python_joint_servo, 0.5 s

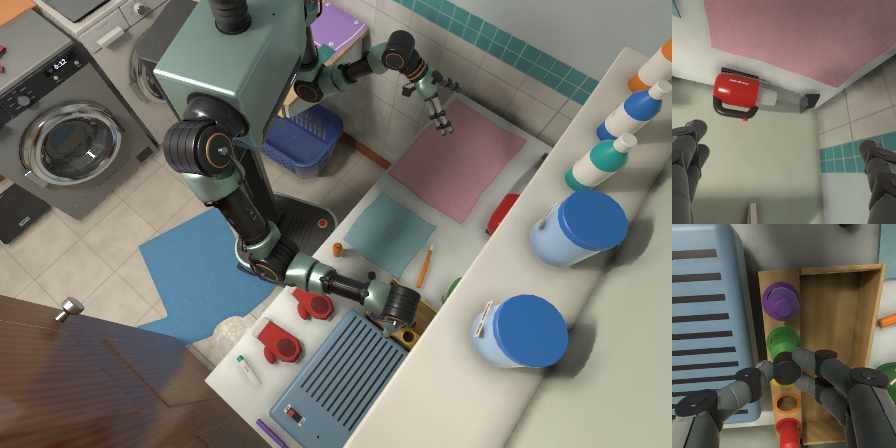R joints 23 16 82 16 -99 -72, 553 -344 962, 10 1 -100, 34 94 4, 13, tips 0 -16 145, 12 15 146, -12 15 146. L joints -1 1 136 0 -85 -89, 520 240 1146, 76 0 -64, -1 100 0, 126, tips 0 75 145, 12 -74 147, -12 -74 147. Torso joints 867. Base. Camera 444 -526 2033, -12 35 -93, 94 33 0
right.servo_j([0.394, 0.276, 1.433, 0.275, -1.733, -1.257])
right.gripper.move(0.013)
right.move_thumb(0.000, -0.016, 0.145)
right.move_index(0.012, 0.015, 0.146)
right.move_middle(-0.012, 0.015, 0.146)
left.servo_j([-0.015, 0.018, 2.377, 0.008, -1.489, -1.553])
left.gripper.move(0.126)
left.move_thumb(0.000, 0.075, 0.145)
left.move_index(0.012, -0.074, 0.147)
left.move_middle(-0.012, -0.074, 0.147)
torso.move(0.867)
base.move(0.000, 0.000, 0.000)

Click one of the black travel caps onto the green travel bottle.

right.servo_j([0.389, 0.276, 1.423, 0.275, -1.718, -1.260])
right.gripper.move(0.000)
right.move_thumb(0.000, 0.003, 0.137)
right.move_index(0.012, 0.003, 0.141)
right.move_middle(-0.012, 0.001, 0.140)
